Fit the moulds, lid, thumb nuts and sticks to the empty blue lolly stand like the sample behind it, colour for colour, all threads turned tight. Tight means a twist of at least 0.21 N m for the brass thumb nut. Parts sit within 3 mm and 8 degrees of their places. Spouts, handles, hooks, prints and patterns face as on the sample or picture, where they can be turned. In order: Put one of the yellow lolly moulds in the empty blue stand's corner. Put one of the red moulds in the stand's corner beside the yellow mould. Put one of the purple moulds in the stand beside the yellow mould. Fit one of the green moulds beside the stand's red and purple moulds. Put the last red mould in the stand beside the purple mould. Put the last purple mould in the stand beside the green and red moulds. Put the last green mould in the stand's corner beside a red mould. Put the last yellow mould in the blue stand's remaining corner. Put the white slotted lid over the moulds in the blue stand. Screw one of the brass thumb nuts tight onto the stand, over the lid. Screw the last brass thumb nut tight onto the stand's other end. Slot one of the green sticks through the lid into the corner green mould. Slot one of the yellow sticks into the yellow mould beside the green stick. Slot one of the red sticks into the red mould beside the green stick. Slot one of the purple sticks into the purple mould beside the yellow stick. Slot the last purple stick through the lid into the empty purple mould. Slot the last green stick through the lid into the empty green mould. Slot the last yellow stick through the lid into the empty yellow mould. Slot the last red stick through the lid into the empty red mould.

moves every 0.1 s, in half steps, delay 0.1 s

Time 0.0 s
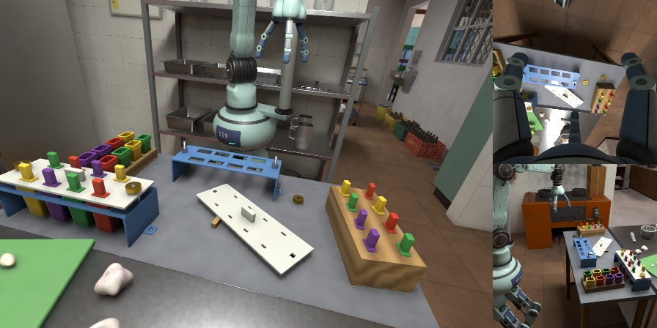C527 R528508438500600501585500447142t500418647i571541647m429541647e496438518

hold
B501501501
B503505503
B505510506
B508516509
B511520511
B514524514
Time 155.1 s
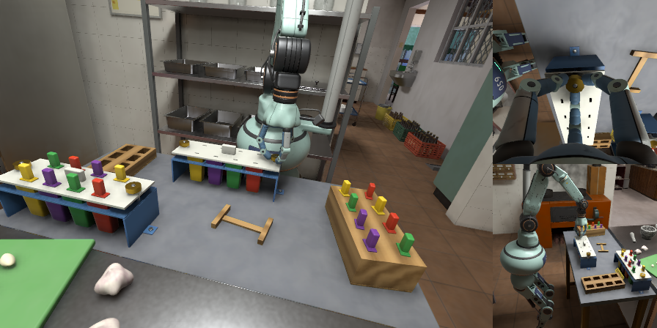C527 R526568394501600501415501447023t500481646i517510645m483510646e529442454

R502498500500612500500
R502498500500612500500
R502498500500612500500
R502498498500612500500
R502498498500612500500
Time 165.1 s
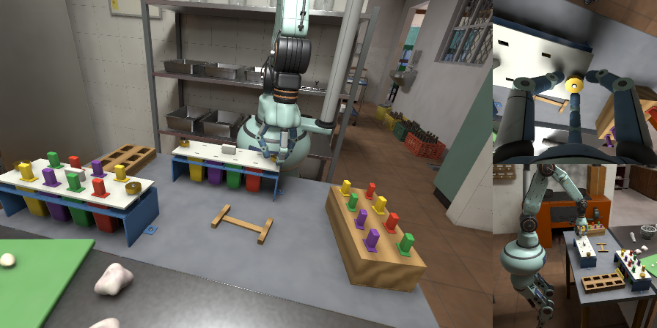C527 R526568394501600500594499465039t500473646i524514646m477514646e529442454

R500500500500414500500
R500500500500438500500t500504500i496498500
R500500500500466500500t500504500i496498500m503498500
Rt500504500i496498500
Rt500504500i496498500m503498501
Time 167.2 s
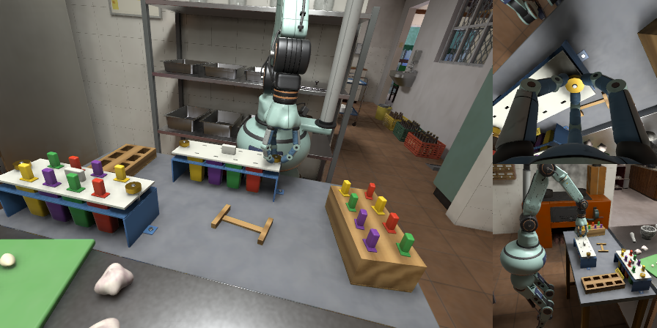C527 R526568394501600501511501401023t500481646i516510646m483511646e529442453

R500498500500602500500
R502498500500602500500
R502498502500600500500
R502498500500602498500t500517492m520487488
R502498500500600498500
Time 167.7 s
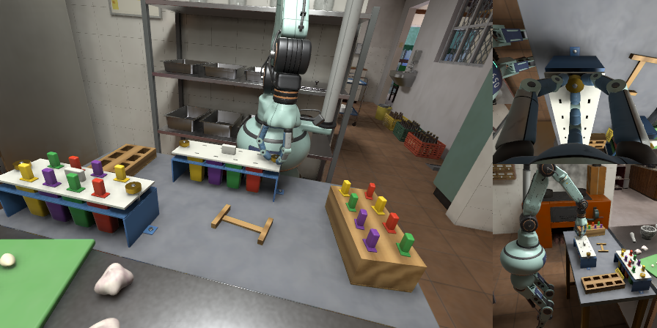C527 R526568394500600501426501432023t500481646i516510646m483511646e529442453

R502498500502600500500
R502498500502586500500
R502498500500570500500
R502498500500562500500
R502498500500560500500
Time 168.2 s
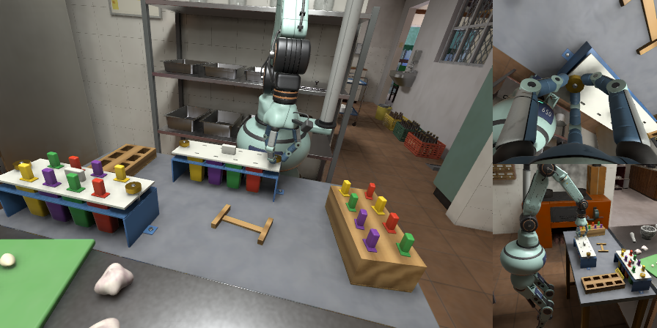C527 R526568394501600501400501505023t500481646i516510646m483510646e529442453

R502498500500560500500
R502498500500560500500
R502498500500560500500
R502498500500560500500
R500498500500560500500
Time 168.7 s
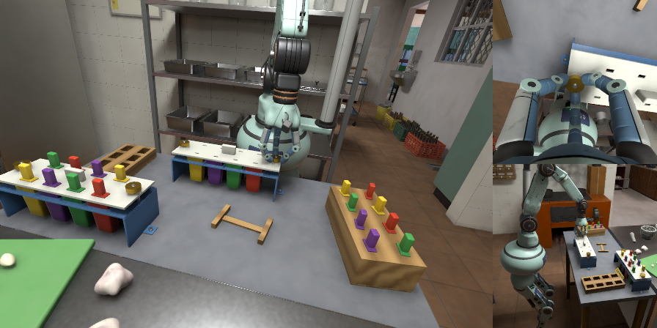C527 R526568394501600501418500558023t500481646i516510646m483510646e529442453

R500498500500558500500
R502498500500560500500
R502498500500560500500
R500498500500560500500
R500498500500556500500i477489486m517485488
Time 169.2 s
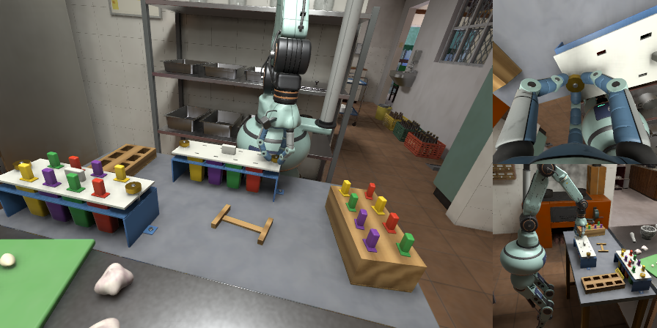C527 R526568394501600501461500592023t500481646i518508646m485511645e529442453

R500498498500536500500
Ri475491487m515485489
R498498500
Ri474492486
Rt500513494i481493490m512489492
R498498500500496500500t500505498i493498497m504496498
R498498500500488500500t500499500i501500500m499501500
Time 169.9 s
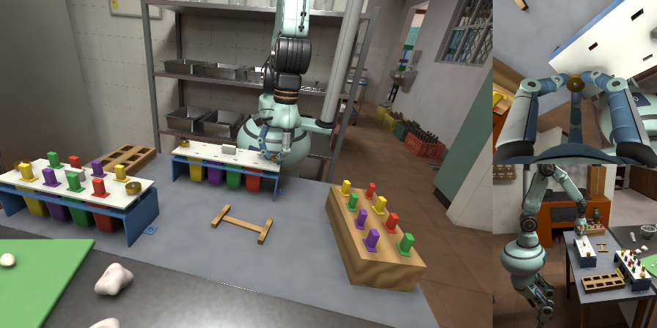C527 R527568394501600500481500598023t500480646i519507646m486511645e529442453

R498500500500478500500t500497500i502501500m497502500
R498500500500468500500t500495500i504502500m496502500
R498500500500448500500t500494500i504504500m494502500
R500500500500430500500i503504500m494502501
R500500500500410500500i501504500m496501501
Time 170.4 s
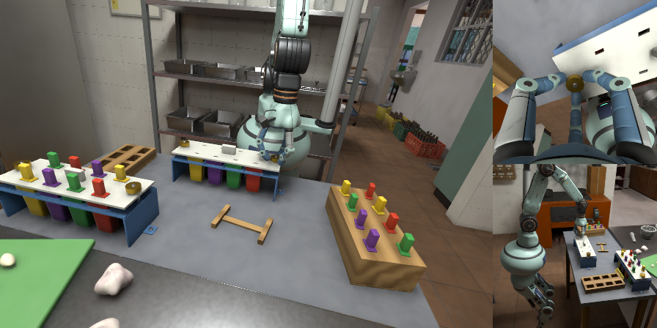C527 R526568394501600500449500586035t500474647i524511646m480514646e529442454

R500500500500398500500t500505500i495500500m502497501
R500500500500402500500t500505500i495499500
R500500500500418500500t500505500m504497500
R500500500500452500500t500505500i496498500m505497500
Rt500505500i496498500m505497500
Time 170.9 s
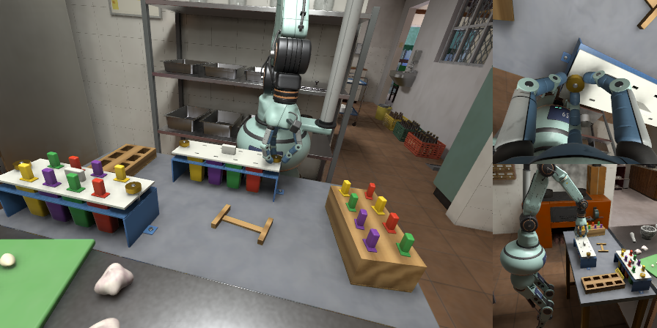C527 R526568394501600501403500523029t500478647i520512646m481511647e529442453

R500500500500498500500t500505500i496497500m501500500
R500500500500502500500t500504498i495497497m506497497
R500500500500512500500t500510495i486492493m515492492
R500500500500522500500t500513493i483490490m518490490
R500500498500528500500t500512494i484491491
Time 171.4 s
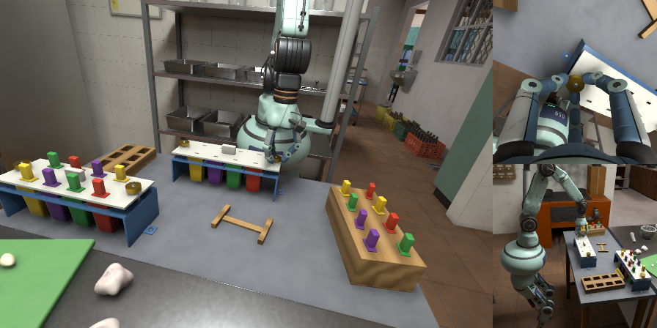C527 R526568394501600501403500525024t500481646i518510646m483511646e529442453

R500500498500530500500m515489491
R500498498500530500500t500513493i481491490m517488490
R500498498500528500500t500515492i478491488m518486488
R500500498500530500500t500517491i475491486m519485487
R500498498500530500500m518485488
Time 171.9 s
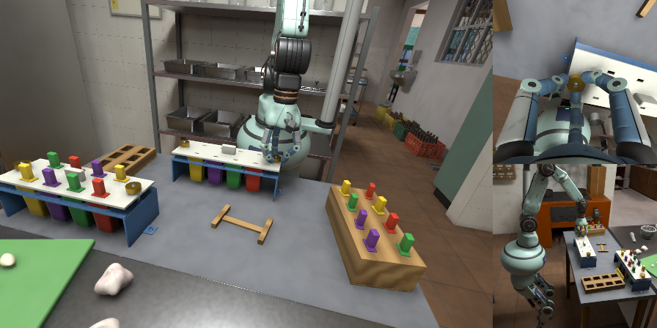C527 R527568394501600501413500550022t500481646i520507646m486511646e529442453

R497498497500530500500i474493487
R497498497500530500500i473494487
R498498498498530500500m516484489
R498498498498532500500
R498498498500532500500i472495486
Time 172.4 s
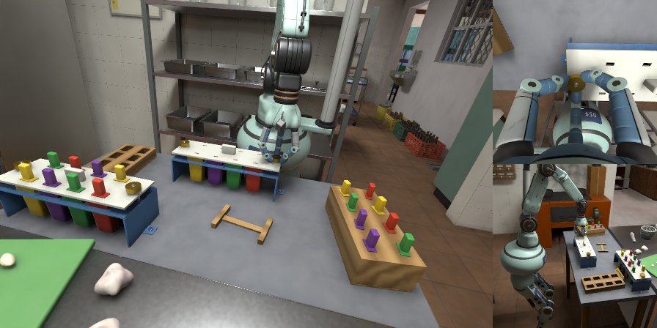C527 R527568394501600500429500571022t500482646i520507646m486511645e529442454

R496500499500532500500
R496500501500530500500i471497486m516482488
R500500502500530500500t501516492i473499487m517480487
R500500502500530500500
R500500502502532500500t501516492i473502487m516478487
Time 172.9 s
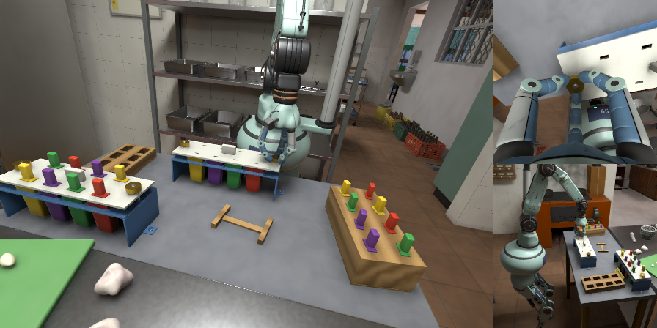C527 R526568393501600500451500587022t500482645i519504646m485513646e529442453

R500500502502532500500
R500500502500530500500t501516492i471505487m514475486
R501498504500530500500
R501498504500530500500t501516492i471506487m513473486
R502500502500520500500
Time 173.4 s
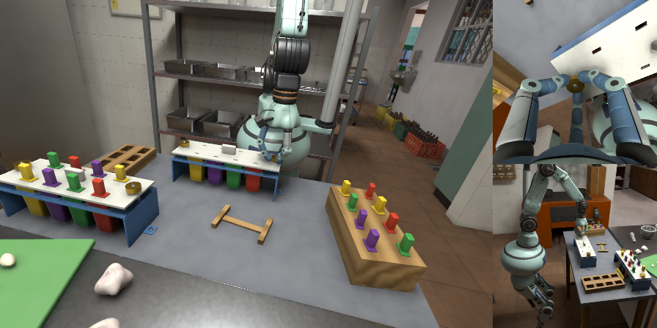C527 R526568393501600501473500596022t500482645i518503645m486514646e529442453

Rt501516492i472506487m513471485
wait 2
Rt501508496i486499494m507485494
Rt500499500i499500500m501500500
Rt500498500i502502500m498501500
R500500502t500496500i503504500m496502500
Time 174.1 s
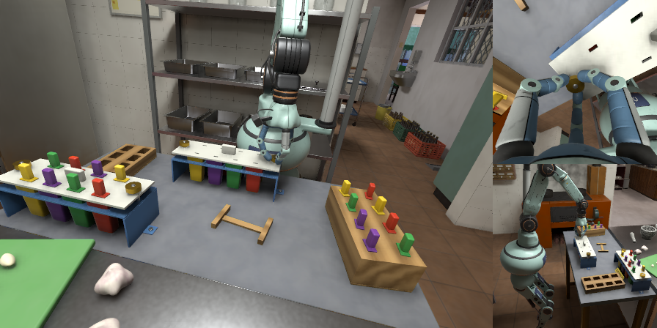C527 R526568393501600501480500598023t500481646i520502645m486515646e529442453

R500500502t500491500i506508500m490502500
Rt500490500i507509500m491501500
Rt500494501i504509501m493500500
Ri501506501m497499500
Ri499503501
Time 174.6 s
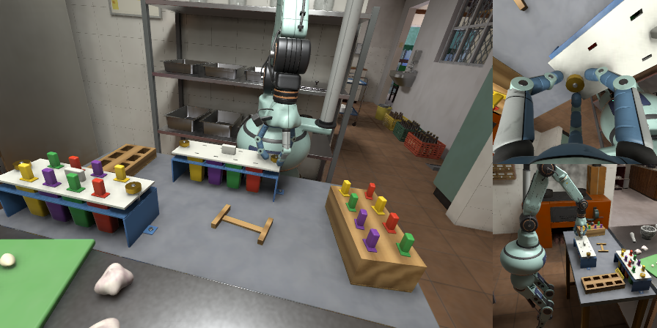C527 R526568394501600501481500598043t500470646i527513646m476516646e529442453

Rm499499500
Ri499500500
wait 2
R500482500
R502464498500496500500
R512452489500476500500
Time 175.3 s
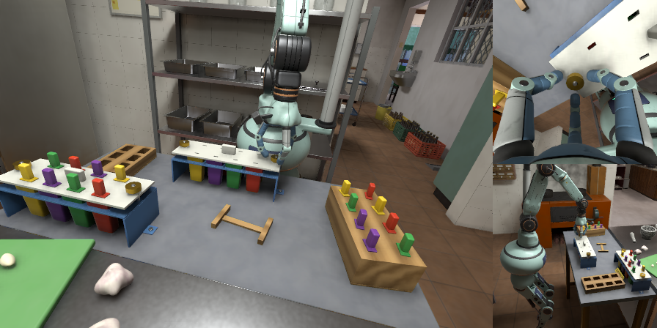C527 R526564393501600500480500598043t500471647i526514646m475515646e529441456

R524452478500452500500t500505500i496498500m503498500
R536470466500426500500
R546490455500406500500t500505500i496498500m503498500
R549500453500400500500t500504500i496498500m504498500
R549502453500398500500i496498500m503498500
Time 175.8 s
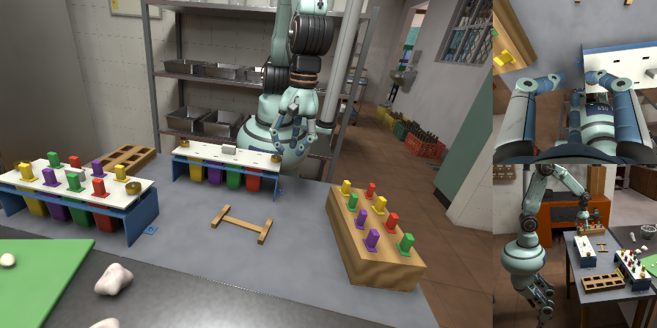C527 R535558385501600501428500569034t500476647i522512646m478513646e531441455

R549502453498398498500t500503499i497499499m502498499
R549502453498398498500t500508497i490495496m509494496
R549500453500398498500t500499500i499500500m501499500
R547500453500398500500t500498501
R549502453500396500500i504502502
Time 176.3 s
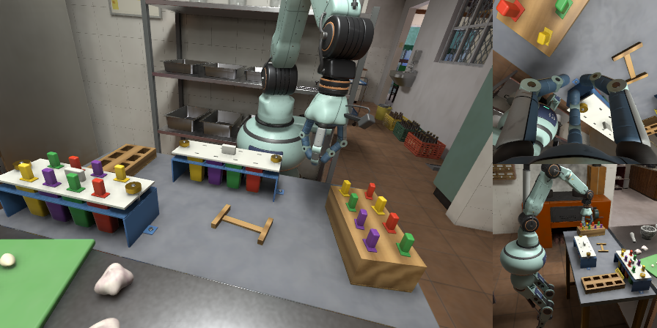C527 R549558371500600501404501471024t500479646i517510646m482510645e536448442

R548502455500398498500
R549502453500396498500
R548502455498400498500
R544510458498406498500
R539518463500416498500
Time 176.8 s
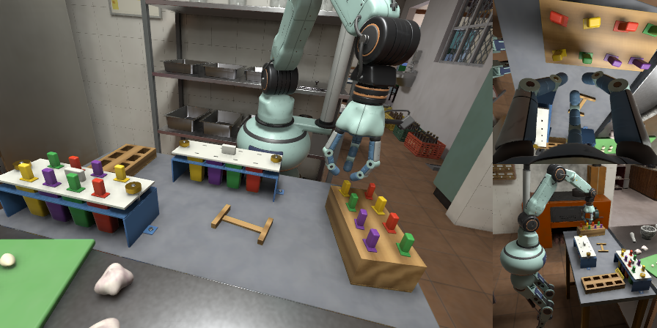C527 R561558360500600501458501409027t500478647i519511646m481511646e541453434

R526528476500448500500
R512534487498476500500
R503522497
R500508500
hold
